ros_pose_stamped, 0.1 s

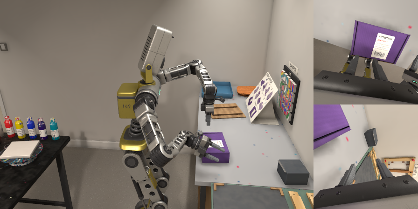R 442 -252 115, 91 -19 -37, 37 -8 93, 60. L 398 1 180, 0 0 -100, 5 -100 0, 40. Base. Camera 243 -1531 961, -9 91 -40, 100 8 -3
right_pose: {position: {x: 0.4418, y: -0.2524, z: 0.1152}, orientation: {x: 0.644, y: 0.521, z: 0.352, w: 0.434}}
right_gripper: {position: 0.0598}
left_pose: {position: {x: 0.3981, y: 0.0008, z: 0.1796}, orientation: {x: -1.000, y: -0.027, z: 0.002, w: 0.000}}
left_gripper: {position: 0.0400}
base: {forward: 0.0000, left: 0.0000, turn_left: 0.000}

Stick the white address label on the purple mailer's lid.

right_pose: {position: {x: 0.4420, y: -0.2511, z: 0.1142}, orientation: {x: 0.645, y: 0.522, z: 0.352, w: 0.434}}
left_pose: {position: {x: 0.3987, y: 0.0000, z: 0.1787}, orientation: {x: -1.000, y: -0.027, z: 0.002, w: 0.000}}
